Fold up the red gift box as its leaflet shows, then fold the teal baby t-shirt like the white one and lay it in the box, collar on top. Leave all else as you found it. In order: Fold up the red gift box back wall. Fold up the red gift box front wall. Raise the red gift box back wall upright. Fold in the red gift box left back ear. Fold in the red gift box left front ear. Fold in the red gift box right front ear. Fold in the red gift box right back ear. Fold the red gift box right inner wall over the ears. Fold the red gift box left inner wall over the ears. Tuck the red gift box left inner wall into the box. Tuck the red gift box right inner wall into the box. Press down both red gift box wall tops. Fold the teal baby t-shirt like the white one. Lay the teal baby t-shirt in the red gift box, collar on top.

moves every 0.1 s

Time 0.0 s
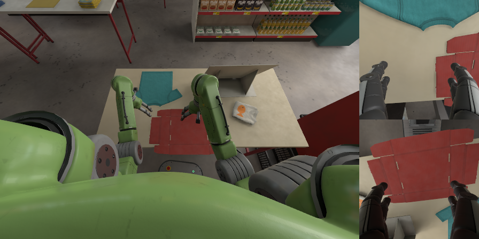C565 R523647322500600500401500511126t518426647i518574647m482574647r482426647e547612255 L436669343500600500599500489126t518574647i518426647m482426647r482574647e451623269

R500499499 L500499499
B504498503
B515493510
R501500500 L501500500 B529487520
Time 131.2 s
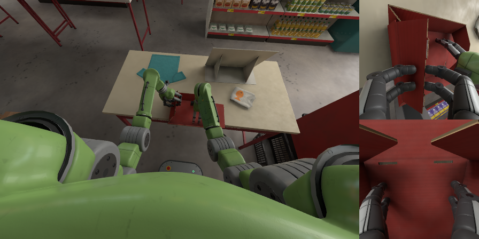C565 R531690353500600500490500401126t518426647i518574646m482574646r482426647e546632277 L495668358544590496589456490014t518517630i518487628m482486628r482517630e457618284

Ri500499501 L504508499501500515500t500499500r500499500
L503508499501500515500i500497502
L503508499501500514500r500499500
Ri500499501m500495503 L504509498501500515500
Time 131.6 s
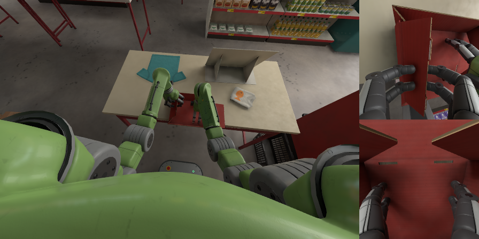C565 R531690353500600500490500401126t518426647i518574646m482574646r482426647e546632277 L495671358525597497596475490015t518516630i518485629m482485629r482516630e461617285

L505508498501500515500
R501511494m500495503 L503506498501500510500t500501500
L502503499t500502500i500498501m500497502r500501500
Li500498501
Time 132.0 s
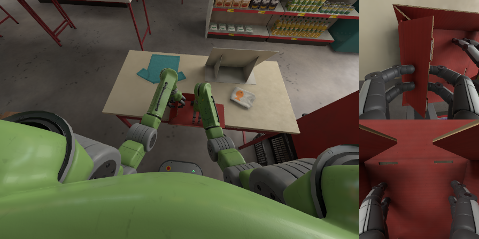C565 R531690353500600500490500401126t518426647i518574647m482574647r482426647e545632277 L496672357513599499599487490018t518517630i518484629m482484629r482517630e464617285

Rr500506502 Li500498502m500497503
Rt500503501 Li500498502
Lm500498502
Rt500502501m500495502 L501500500
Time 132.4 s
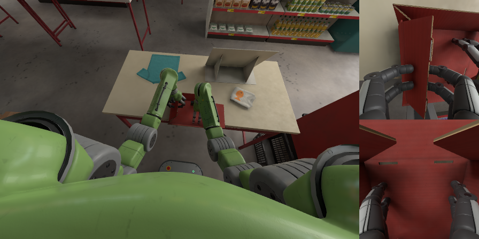C565 R531690353500600500490500401126t518426647i518574647m482574647r482427647e546632277 L496672357513599499599487490020t518518630i518482631m482482631r482517630e464617285

Rm500495501
hold
hold
Li500501500
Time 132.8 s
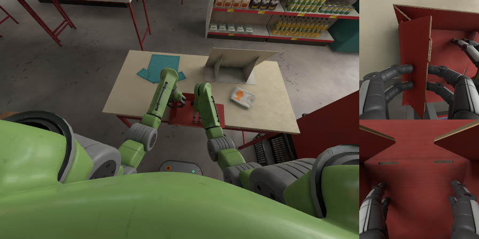C565 R531690353500600500490500401126t518426647i518574647m482574647r482426647e546632277 L496672358513599499599487490021t518518630i518481631m482481631r482517630e464617286

Rt500502500 L501501499500500499500t500505500i500496500m500496500r500505500
Rr500505501 L502501499500500497500t500508500i500492500m500491500r500508500
L502500498499500494500i500491500m500491500
L502499499499500490500i500493500m500492500
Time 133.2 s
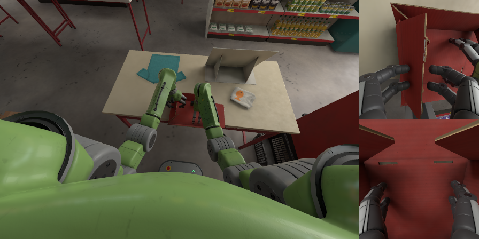C565 R531690353500600500490500401126t518426646i518574647m482574646r482426646e545632277 L497671357519598498598481490036t518525630i518473631m482473631r482524630e463617285

Ri500499500 L501498499498500487500
Rr500505502 L501498499498500484500m500498500
L500497499498500481500i500501500m500501500
Rr500506503 L499497500498500480500i500502500m500503500
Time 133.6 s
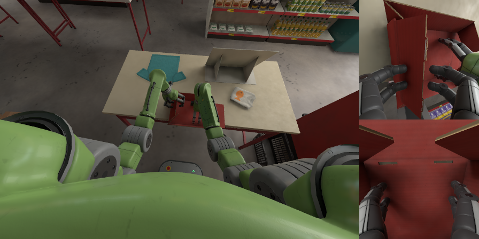C565 R531690353500600500490500401126t518426646i518574646m482574646r482426646e546632277 L497670357541591496591459490040t518526630i518470631m482469631r482525630e460618284

L498498500498500480500i500503500m500504500
Rt500503502 L497498500498500481500i500504500m500505500
L498499500498500482500i500504499m500505499
L498499500498500485500i500504500m500505499
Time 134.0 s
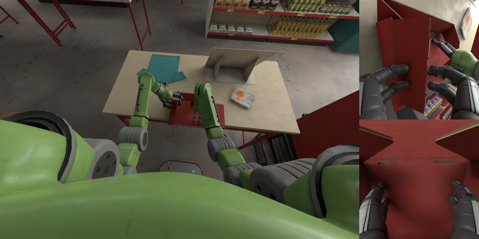C565 R532690353500600500490500401126t518426647i518574646m482574646r482426647e546632277 L497669357563578493577437492037t518526630i518473630m482472631r482525630e455619284

L499499500499500490500i500504500m500505499
hold
Rr500505502 L502500499500500498500
hold
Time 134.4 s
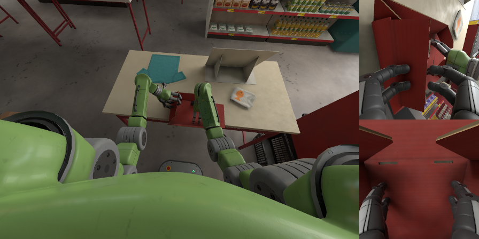C565 R531690353500600500490500401126t518426647i518574646m482574646r482426647e546632277 L496668357568573493572432492035t518526630i518475631m482476630r482525630e454619285

hold
hold
L500500500499500495500
Ri500498501 L499500500498500490500m500500501
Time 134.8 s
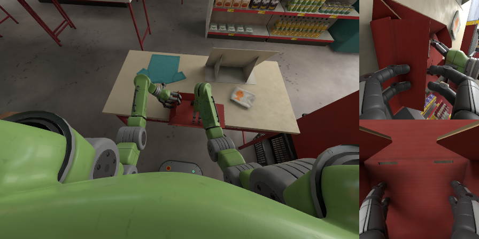C565 R531690353500600500490500401126t518426647i518574646m482574646r482426647e546632277 L496668357571570493569428493034t518526630i518475630m482476630r482525630e453619285

L498500500498500488500i500501500m500499501
Rt500502500 L499501500499500489500
L499502499m500498500
L500504499
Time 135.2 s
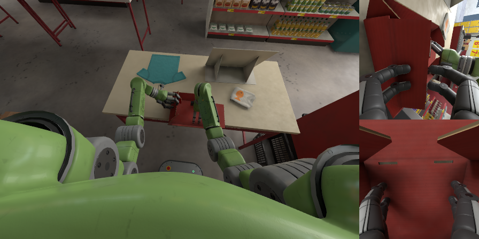C565 R532690353500600500490500401126t518426646i518574646m482574646r482426647e546632277 L495668357579560492560420494033t518526630i518477630m482476630r482525630e452620286

L500504499500500503500i500499501m500497501
L501504500500500505500i500498501
L501504500501500507500i500497501m500497501
Rm500496502 L501505499501500509500i500497501m500497501
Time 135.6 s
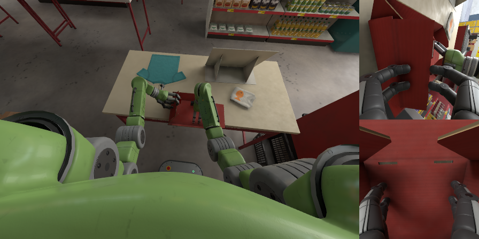C565 R531690353500600500490500401126t518426646i518574646m482574646r482426647e546632277 L495669358575566493565425493035t518527630i518476630m482474630r482527631e452620286

Rt500502501 L501505499501500511500t500499500i500497501
L501505499501500511500
Rm500496502 L500504499500500508500i500498501m500499501
Rt500503501i500498501 Lt500497500r500497500
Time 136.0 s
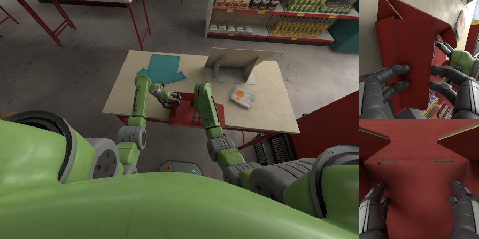C565 R531690353500600500490500401126t518426646i518574646m482574647r482426647e545632277 L495670358567574493574433492038t518528631i518474631m482473631r482528631e453619285

L500503499500500501500m500500501r500496500
Rt500503502 Lt500497499i500503499m500503499r500497499
Rt500503502 Lt500495498i500507498m500507498r500493498
Rt500504502 L500504499t500493497i500510496m500510496r500490496
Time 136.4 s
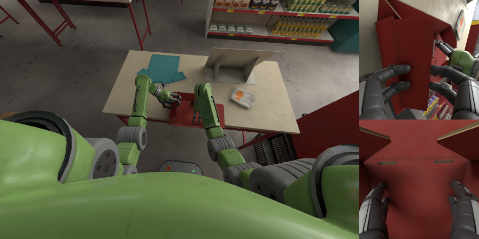C565 R531690353500600500490500401126t518426647i518574647m482574647r482426647e546632277 L495670358567574494574433492033t518526630i518478630m482477630r482527630e454619285

L499505499499500502500
L499507499499500503500i500503500m500503500r500492498
Rt500503501r500505501 L499508499500500504500t500496500i500498502m500498502r500495499
L499509499500500505500t500498500i500496503m500496503r500497500
